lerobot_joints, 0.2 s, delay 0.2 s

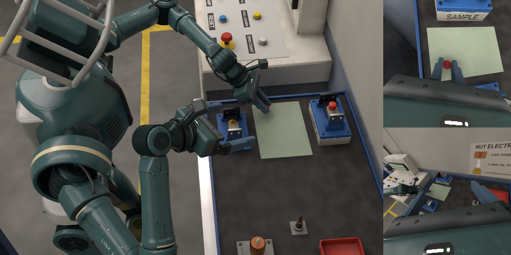R joints 65 55 -17 139 -106 85 39, 411 -175 353, 79 46 -40, 50 -87 -1, 110. L joints 74 49 -85 109 -130 59 50, 551 161 36, 59 -20 -79, -31 -95 1, 20. Torso joints 466. Base. Camera 334 -886 1173, -1 66 -75, 100 -6 -7
{"right_j1.pos": 65.0, "right_j2.pos": 55.5, "right_j3.pos": -17.0, "right_j4.pos": 138.6, "right_j5.pos": -106.3, "right_j6.pos": 85.1, "right_j7.pos": 38.6, "right_grip.pos": 100, "left_j1.pos": 73.6, "left_j2.pos": 49.0, "left_j3.pos": -84.8, "left_j4.pos": 108.5, "left_j5.pos": -130.4, "left_j6.pos": 58.9, "left_j7.pos": 50.0, "left_grip.pos": 18, "t1.pos": 466.0, "forward.pos": 0.0, "left.pos": 0.0, "turn_left.pos": 0.0}

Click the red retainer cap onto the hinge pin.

{"right_j1.pos": 64.9, "right_j2.pos": 55.6, "right_j3.pos": -16.9, "right_j4.pos": 138.7, "right_j5.pos": -106.3, "right_j6.pos": 85.0, "right_j7.pos": 38.6, "right_grip.pos": 100, "left_j1.pos": 76.5, "left_j2.pos": 46.9, "left_j3.pos": -83.1, "left_j4.pos": 121.7, "left_j5.pos": -132.8, "left_j6.pos": 73.6, "left_j7.pos": 64.3, "left_grip.pos": 10, "t1.pos": 466.4, "forward.pos": 0.0, "left.pos": 0.0, "turn_left.pos": 0.0}
